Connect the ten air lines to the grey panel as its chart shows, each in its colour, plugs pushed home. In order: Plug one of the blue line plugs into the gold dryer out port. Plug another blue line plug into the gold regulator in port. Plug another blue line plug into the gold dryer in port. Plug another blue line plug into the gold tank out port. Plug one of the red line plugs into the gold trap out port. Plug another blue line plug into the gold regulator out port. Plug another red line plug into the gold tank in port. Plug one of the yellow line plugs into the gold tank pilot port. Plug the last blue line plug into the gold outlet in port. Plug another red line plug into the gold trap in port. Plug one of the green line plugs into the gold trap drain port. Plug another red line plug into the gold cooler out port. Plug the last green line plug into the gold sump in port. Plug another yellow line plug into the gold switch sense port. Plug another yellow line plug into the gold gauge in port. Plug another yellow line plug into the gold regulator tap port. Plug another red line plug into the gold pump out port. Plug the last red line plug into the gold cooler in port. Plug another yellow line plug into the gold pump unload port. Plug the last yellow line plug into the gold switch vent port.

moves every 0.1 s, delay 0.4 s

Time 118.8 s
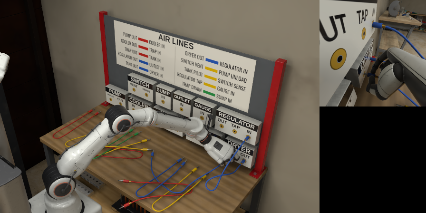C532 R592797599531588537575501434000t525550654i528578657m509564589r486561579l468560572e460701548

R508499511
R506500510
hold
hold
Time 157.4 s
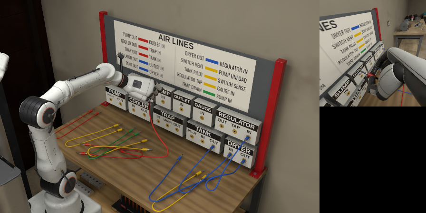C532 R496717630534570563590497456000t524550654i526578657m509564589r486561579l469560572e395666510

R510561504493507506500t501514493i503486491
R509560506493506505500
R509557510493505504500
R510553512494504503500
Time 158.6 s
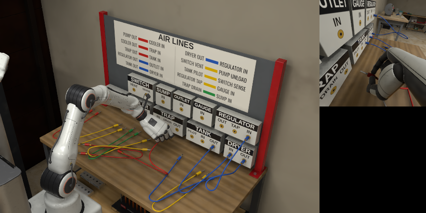C532 R512792639531589534574500433000t524550654i526578657m509564589r486561579l469560572e422682560

Rt501512494i503487492
Rt501508496i502491495m500501499
Rt500506497i501493496
hold
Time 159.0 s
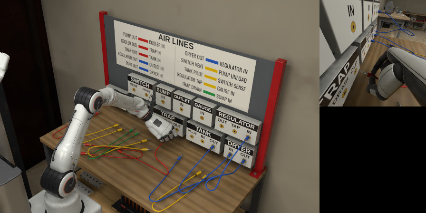C532 R518797646532588534573500432000t524550654i526578657m509564589r486561579l469560572e427689567

hold
Rm500499501
hold
hold
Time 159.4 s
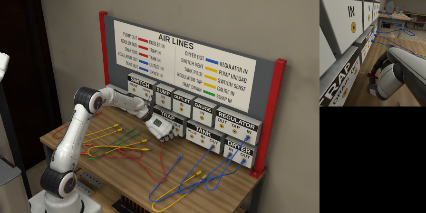C532 R518797647532588535573500432001t524549654i527578657m509565588r486561579l469560572e427688566

R503500500500499500500
R506502502499497501500
R508502504499494502500
R508500505499493502500
R506499504499496501500t501507497
R504500504
R502499503
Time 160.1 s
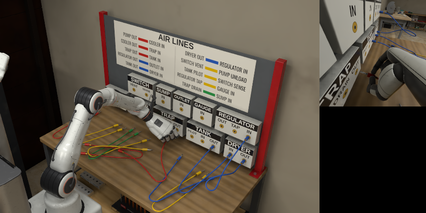C532 R519798647531588535575500434000t523549654i526578657m509564589r486561579l469560572e428689567

Rt501506498
hold
hold
hold
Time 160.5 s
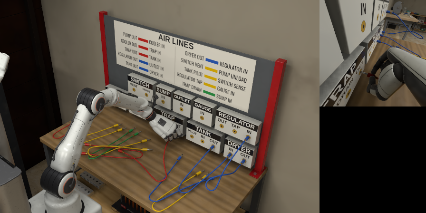C532 R522799650527589536579501439000t523549654i526578657m509564589r486561579l469560572e429690567

R499495502
R499492505
R501494506
R504498505t500507497
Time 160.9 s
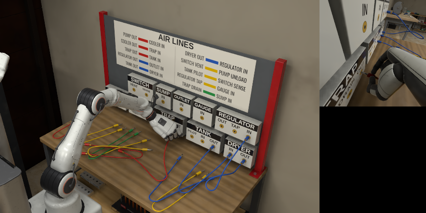C532 R522798650527589536579500439000t523549654i526578657m509564589r486561579l469560572e430690567

R504500503t501509496i502491495
R503501502t503510496i502489494
Rt503511495i502488493
Rt504513495i503487493
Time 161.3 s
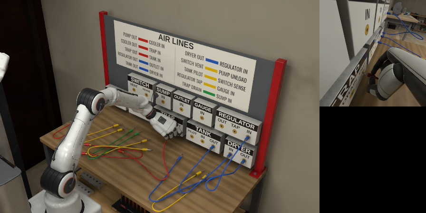C532 R522797652527589535579500438000t523549655i526578657m509564589r486561579l469560572e429691568

Rt504514494i503486492
hold
Rt504517493i502483490
Rt505519492i503482489
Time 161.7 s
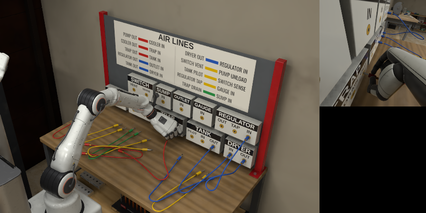C532 R523797652527589536579500438000t522549654i526578656m509564589r486561579l469560572e430691568

Rt505519491i503481488
R503498504i502481488
R504497505
R506497508
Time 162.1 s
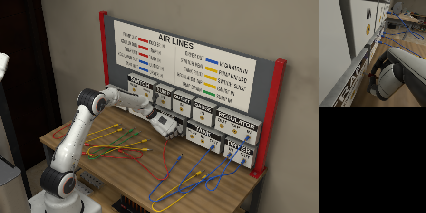C532 R523797652527589536579501438000t522550654i528578657m509564589r486561579l469560572e430691568

R508499510
R507500508
R507498509
R509499511
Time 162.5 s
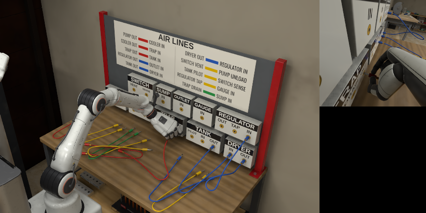C532 R523797653527589535579500438000t521550654i526578657m509564589r486561579l469560572e430692569

R510501512
hold
hold
hold
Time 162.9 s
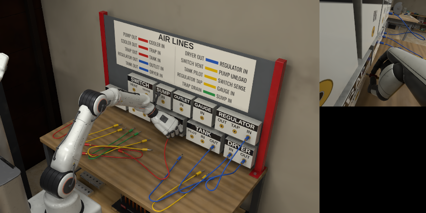C532 R525796655527589535578501438000t521550653i526578657m509564589r486561579l469560572e431694570

hold
R502500501t505514494i503486492
R500499500t502505498i501495497
Rt499499500i499500500
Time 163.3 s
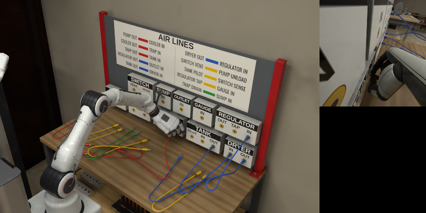C532 R527797657528589536579501438000t521550653i526578657m509564589r486561579l469560572e432696572

Rt499498500i498501500
Rt500498500i500502500
Rt500498500i500502500
Rt501494500i499508500m500499503r500499502l500499502
R501499499t502493501i498511500m500499508l501496504
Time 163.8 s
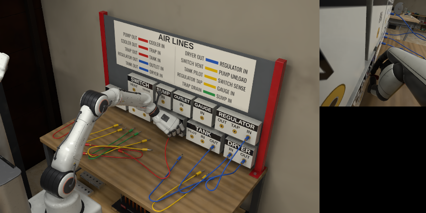C532 R526796657528589536579500438000t521550653i527578657m509564589r486561579l469560572e432695572

R499499497t503496501i498511500m500497510r500497509l500499506
R495500493501501499500t503501501i499507500m500499510r500498506l502497505
R492501490502503498500t502503500i500501500m500500508l501499507
R491501489502504498500t501503500i500497500r500498505l501499506
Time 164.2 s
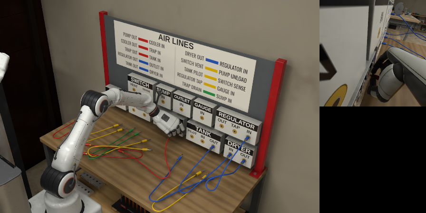C532 R527797658527589536579500438008t521544653i526584656m509563591r486560580l468559573e432695572

R491502489501503499500l500500505
R492501490m499500501r500499504
R493501491r500501502
R496500494m500500501r500501502
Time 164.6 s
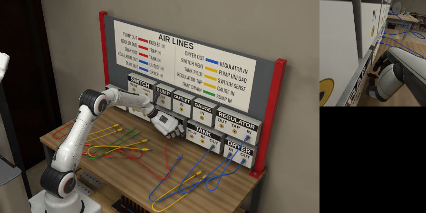C532 R524797655530588537577500436012t524544654i524592656m509561603r486558587l470555581e431694570

Rr500501502
hold
Ri500499500
Rt500503500i500496500
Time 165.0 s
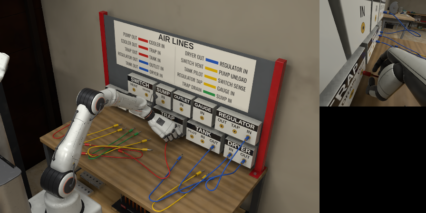C532 R521798651531588537576500435009t524545654i525590656m509561605r486556592l469555584e429691569

Rt500504500i500495500
Ri501495500
Rt500503500i501495500
Ri501495500
Rt500502500i500495500
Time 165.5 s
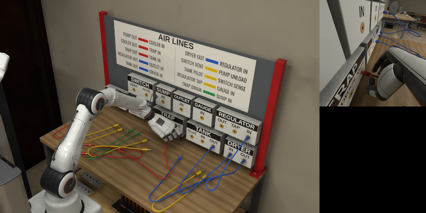C532 R521798651531588536576500435007t524546654i525588657m509561605r486557594l469555584e429691568

Rt500503500i500495500
Rt500504500i500495500
Rt500499500i501495500
Rt500499500i500499500
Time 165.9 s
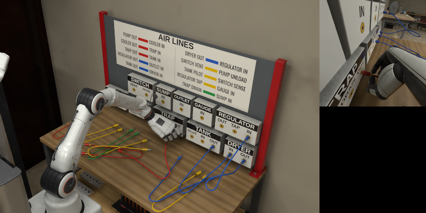C532 R521798651531588536576500435000t524550654i526581657m509561605r486557594l469555584e429691568

Rt501504498i501495497m500500499r500500499l501500499
Rt501510496i501492495m500500496r500500496l501501496
Rt501514494i502488493m500500495
Rm500500495r500500496l501501496
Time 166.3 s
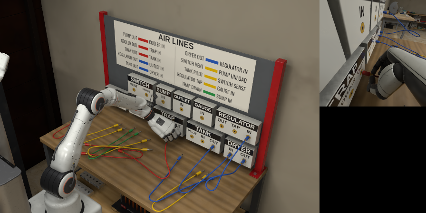C532 R521798651531588536576500435000t524551655i526577658m509561605r486557594l469555584e429691568

Rm500500495r500500496l501501497
Rt502512495m500500496r500500496l501501497
Rm500500496r500501496l500501497
Rm500500496r500501496l500501497
Rm500500496r500501496l500501497
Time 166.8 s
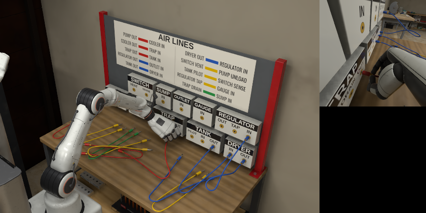C532 R521798651531588536576500435000t524553654i526576656m509562601r486557590l470556581e429691568

R500499500t502514493i503487492m500500496r499501496l500501497
R501499502i503486492m500501497l500501497
R503499504m500501497r499502498
R504499506501500500500m500502498
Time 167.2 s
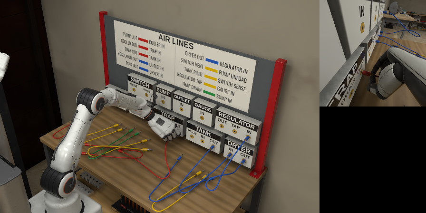C532 R521798651531588536576500435000t524553654i526576656m510562595r486558585l470558576e429691568

R505499507t502514494r500502499
R506498508r500502499
R506498508
hold
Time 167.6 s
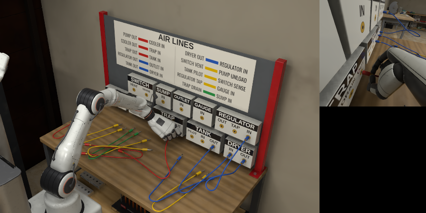C532 R521798651531588536576500434000t525553654i528576656m510563590r486559581l469559573e429691569

R504499505
hold
hold
R502499503t504513495i501487493m500500501l500500501
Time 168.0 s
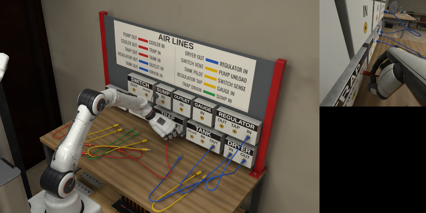C532 R523798653531588536575500434000t522554653i528577656m510564589r486561580l469559572e430693570

R501499500t503506498i500494496m499499506r500498503l500500503
R500499500t502496500i499506499m499498512r500498505l502496506
Rt502491502i498512500m499501511r500498509l501497510
Rt502491502i498512500m500500509r500498506l501498508
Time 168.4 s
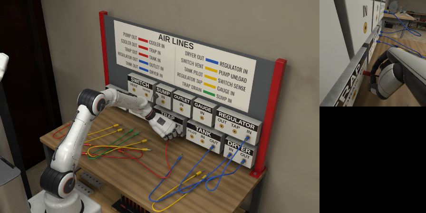C532 R523798653532587537575501434000t522554653i528577656m510564589r486561580l469559572e430693570

Ri497508501m500499506r500499503l500499505
Rt500498500i499502500m500499502r500500503l500500503
Rm500500501r500500503
Ri500499500m500500501r500500503
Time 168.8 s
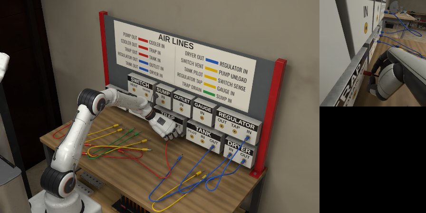C532 R523798653531587537576500435001t524550654i527582656m509562600r486559586l470556578e430692570

R500499498r500500502l501500500
Rr500499502
hold
hold
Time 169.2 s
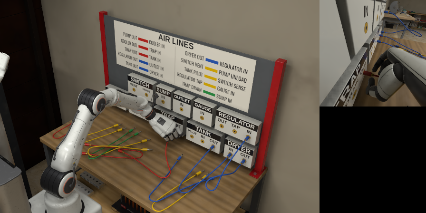C532 R523798653531588537576500435011t524544655i525590656m509562604r486558591l469556584e430692570

R494493492t500494500i499505500
R490486484500499502500t500492500i499508500
R490481478502497508500t499493500
R494484476504495513500
R497488478507494515500
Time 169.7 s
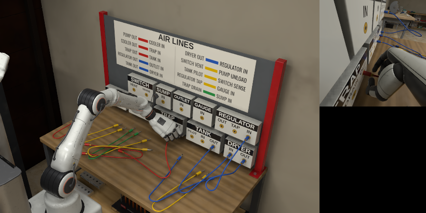C532 R523798652531588537576500435010t524544655i525589657m509562606r486557594l470556584e430692569

R499491480508494514500
R501493481508494512500
R502496483509494510500
R503498484510494508500
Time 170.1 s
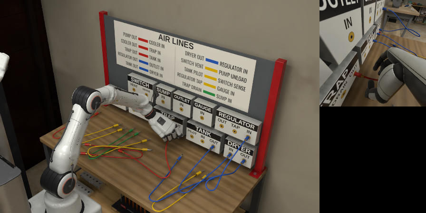C532 R518792644518589542578513439022t524536655i524597657m509562606r486557594l470556584e427684560

R503499484510494506500
R503499484510495504500
R503501485510496503500
R503501486510497501500
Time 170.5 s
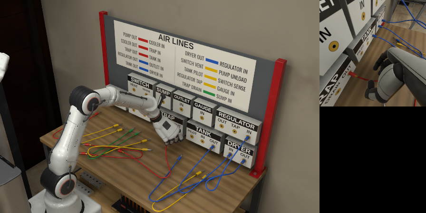C532 R517790637499584554579534449022t523536655i524597657m509562606r486557594l470556584e427678549

R503502486509498499500
R502502487508499497500
R503502487507500496500
R502502487505500495500
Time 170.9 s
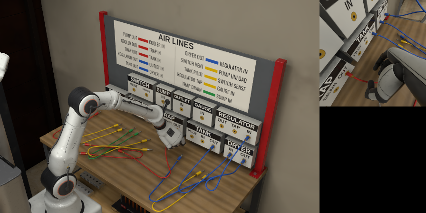C532 R518790632491575566580545460022t523536655i524597657m509562606r486557594l470556584e428676542

R502503487504501494500
R502503488503501493500
R502503489501502492500
R501502491500502492500
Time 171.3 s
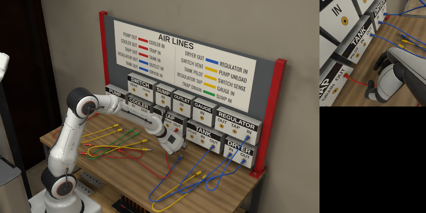C532 R520790627493567574583545467022t523536655i524597657m509562606r486557594l470556584e427674538

R501503491499502493500
R502504490497503493500
R502504490495504493500
R501505490493504492500
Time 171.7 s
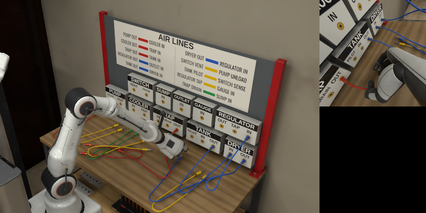C532 R521792623501565576587537467022t523536655i524597657m509562606r486557594l470556584e426673536

R501506490491504491500
R501506492490504493500
R501506494490504494500
R501507495489504495500
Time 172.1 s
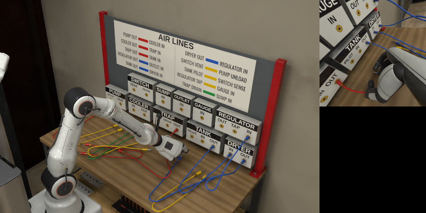C532 R523793619511568573589526463022t523536655i524597657m509562606r486557594l470556584e425673536

R501509497488504496500
R501510498489503498500
R500512499491502500500
R500509500495502500500
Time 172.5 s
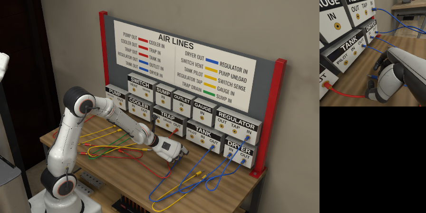C532 R524797615522576561589510455022t523536655i524597657m509562606r486557594l470556584e424673538

R500504500498501500500
hold
hold
hold
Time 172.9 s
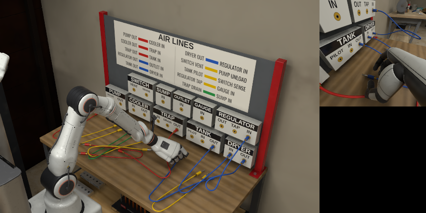C532 R525802614526584548587501451022t523536655i524597657m509562606r486557594l470556584e426676543

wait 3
R500499500
hold
R499499500
hold
R501500499t501506500i500496500
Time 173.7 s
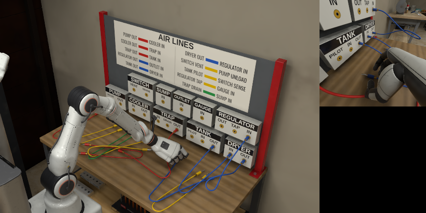C532 R525802614526584547587501450022t523536655i524597657m509562606r486557594l470556584e427676545

R506507498500502500500t501508500i500495500
R511513497500503500500t501506500i501495500
R509517497t500502500i501495500
R504516497500501499500i501495500
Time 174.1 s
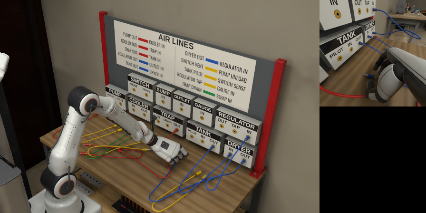C532 R525802614526584547587501450022t523536655i524597657m509562606r486557594l470556584e427676545

R501514498i500495500
R500512499t500502500i500495500
R500506499t500503500i500495500
R499502499t500504500i501495500
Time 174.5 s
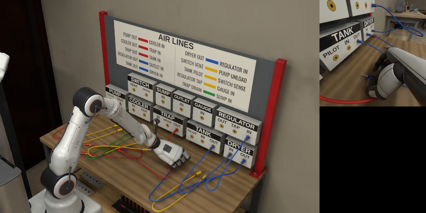C532 R528808613527584546585501448013t525543655i525592657m509562606r486557594l470556584e431679548

Rt500504500i501495500
Rt499504500i500495500
Ri500495500
Rt499504500i500495500
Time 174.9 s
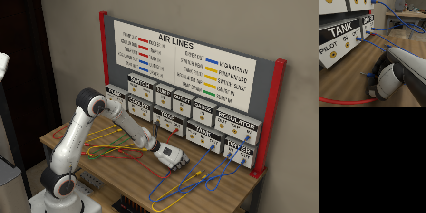C532 R529812613528584546585500447009t525544655i525586657m509562606r486557594l470556584e433681550

Rt499502499i500497499m500500499
Rt500509496i502491495m500500496r500501497l500500497
R499500499t501515493i503486492m500499495r500500496l501500496
R499491499501500499500t501515493i503485492m500500495r500500496
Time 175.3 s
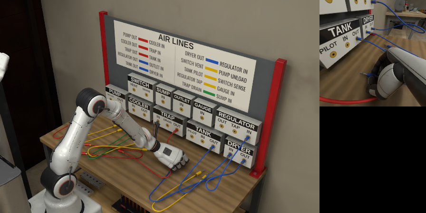C532 R529812613528584546585500447002t525548655i526580657m509562606r486557594l470556584e433681550

R499479500503500498500t501513495i502488494m500500495r500500496l501501496
R499464499505500497500t500508497i501492496m500500495r500500496
R499454496507500497500t500507498i501493497m500500496r500501496l501501497
R499447489510500498500t500507497m500500496r500501496l500501497
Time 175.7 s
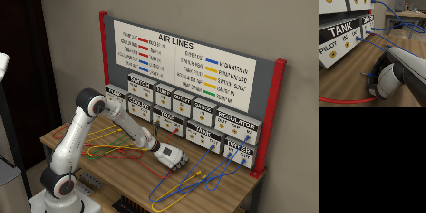C532 R529812613528584546585500447000t525550654i527578656m509561601r486557590l470556581e433681550

R499443482515499501500t501509496i502491495m500500496r499501496l500501497
R499442474519499504500t501511495i502489494m500500496r499501496l500501497
R499446471520498506500t501512494i502488493m500501497r499501497l500501497
R499459477515498505500t502514494i502487493m500502498
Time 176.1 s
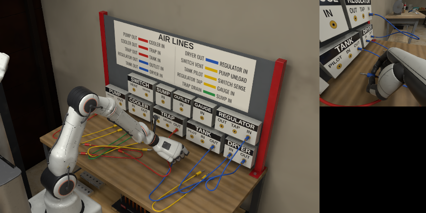C532 R529796612532578553585501447000t525549655i526579657m509561595r486557586l470557577e427676543

R499473483510498504500t502515493i502486492m500502498r500502498l500501498
R500479488508498503500
R500479488508498502500t502513494i503487493r500502499
R500477487508499503500t502514494
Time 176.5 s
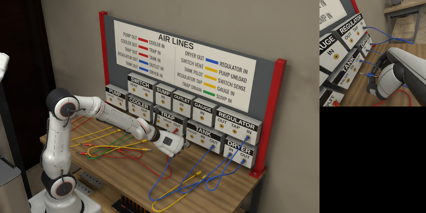C532 R528771603527563573585520451000t524550654i527578657m509562591r486558581l469559573e412668525

R499466481509498503500t501511495i502489494r499501499
R499451475511497503500t501510496i501491495
R499442473510497503500t501511495i501489494
R499438476509497502500t501513494i502488493
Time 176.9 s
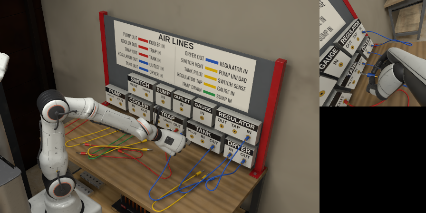C532 R528761598523554581585530456000t525550655i527578657m509564589r486560580l469559572e405666519

R499437480506497501500t502514493i502486492
R500434483505496502500t502515493
R501433487503496503500
R501433490501497502500
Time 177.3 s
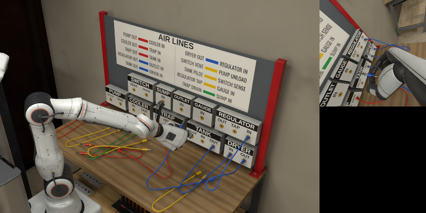C532 R528742590518543588585539464000t524550655i527578657m509564589r485561579l469559572e394666514

R501433493499498502500
R500431495498499501500
R500430496497501500500
R499431498496502498500
